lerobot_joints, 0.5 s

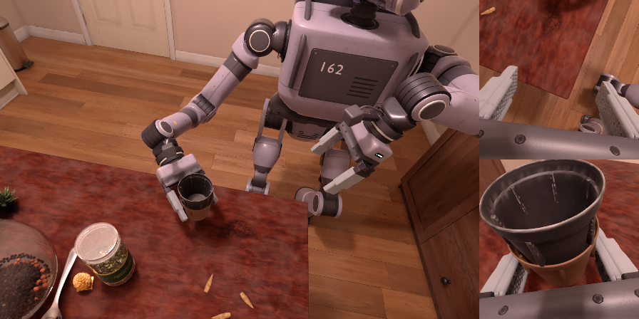R joints 13 32 13 98 -98 71 -50, 521 -319 85, 64 66 -38, 72 -70 0, 73. L joints 96 13 -75 87 -84 79 -2, 452 -59 228, 10 -46 -88, -97 -22 0, 94. Torso joints 265. Camera 834 -221 647, -65 -3 -76, -16 98 9
{"right_j1.pos": 12.7, "right_j2.pos": 31.6, "right_j3.pos": 13.2, "right_j4.pos": 97.9, "right_j5.pos": -98.4, "right_j6.pos": 71.1, "right_j7.pos": -49.6, "right_grip.pos": 77, "left_j1.pos": 95.7, "left_j2.pos": 12.7, "left_j3.pos": -75.0, "left_j4.pos": 86.6, "left_j5.pos": -84.1, "left_j6.pos": 78.5, "left_j7.pos": -1.7, "left_grip.pos": 100, "t1.pos": 264.7}

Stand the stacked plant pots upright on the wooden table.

{"right_j1.pos": 12.0, "right_j2.pos": 32.1, "right_j3.pos": 16.8, "right_j4.pos": 86.7, "right_j5.pos": -97.1, "right_j6.pos": 67.1, "right_j7.pos": -58.1, "right_grip.pos": 67, "left_j1.pos": 96.0, "left_j2.pos": 12.6, "left_j3.pos": -75.2, "left_j4.pos": 86.8, "left_j5.pos": -84.3, "left_j6.pos": 78.7, "left_j7.pos": -1.5, "left_grip.pos": 100, "t1.pos": 264.6}
